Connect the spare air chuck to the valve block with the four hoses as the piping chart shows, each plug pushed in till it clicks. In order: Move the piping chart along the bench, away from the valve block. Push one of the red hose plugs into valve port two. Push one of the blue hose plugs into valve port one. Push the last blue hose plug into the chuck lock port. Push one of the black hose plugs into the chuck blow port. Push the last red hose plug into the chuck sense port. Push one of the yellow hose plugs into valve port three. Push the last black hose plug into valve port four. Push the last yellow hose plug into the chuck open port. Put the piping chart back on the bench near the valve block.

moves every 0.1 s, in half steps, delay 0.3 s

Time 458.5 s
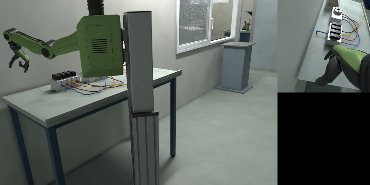C520 R306577606448585493572548549051t515502624i515591625m506543574r490540566e375545565

B505499410
B505499412
B505499414
B505499416
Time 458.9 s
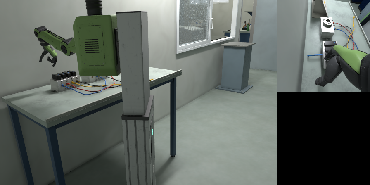C520 R339577644448585507582548529051t515502624i515591625m506543574r490540566e396545587

B505499419
B505500423
R500500498 B504500427
B504500431
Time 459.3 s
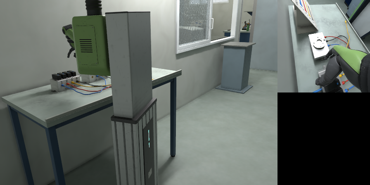C520 R374577669450585518587548511051t515502624i515591625m506543574r490540566e421545603

B504500436
B503500442
R498500499 B503500449
B502500455
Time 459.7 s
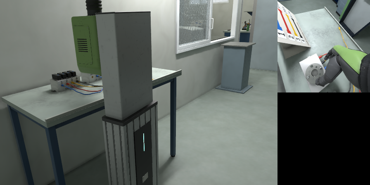C520 R417577687456585529587549490051t515502624i515591625m506543574r490540566e444545611

B502500462
R497500499 B502500469
B502500476
R497500499 B501500483
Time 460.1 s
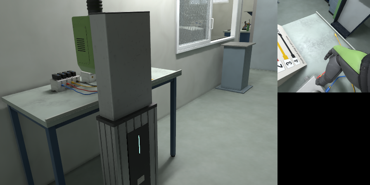C520 R444577692460585535585549478051t515502624i515591625m506543574r490540566e462545613

R496500497 B500500491
hold
hold
hold
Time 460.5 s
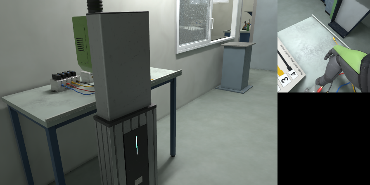C520 R457577694463585537583549473051t515502624i515591625m506543574r490540566e470545614

hold
hold
hold
R500504500
R500518500e500518500
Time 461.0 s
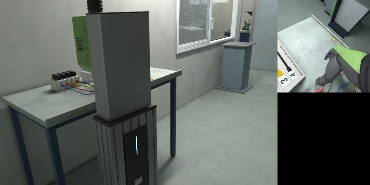C520 R457577693463585537583549473051t515502624i515591625m506543574r490540566e471545614

R499534498e500536500
R499542498e500546500
R500538500e500540500
R500526500e500526500
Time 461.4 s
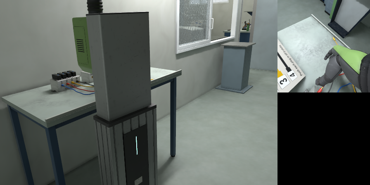C520 R457580693463585537583548473051t515502624i515591625m506543574r490540566e471546614

hold
hold
hold
hold
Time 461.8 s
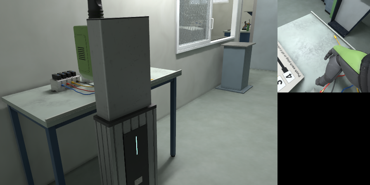C520 R457586693463585537583548473051t515502624i515591625m506543574r490540566e471554614

R517510498497508499500
R535522494496518497500
R555530490495528494500
R566534489493534495500
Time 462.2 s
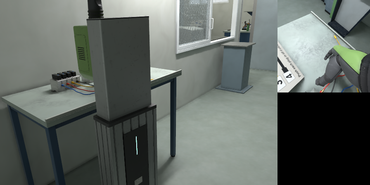C520 R457586693463585537583548472051t515502624i515591625m506543574r490540566e471554614

R572534488492538493500
R572534484494538492500
R572534479493538490500
R572532479493538490500
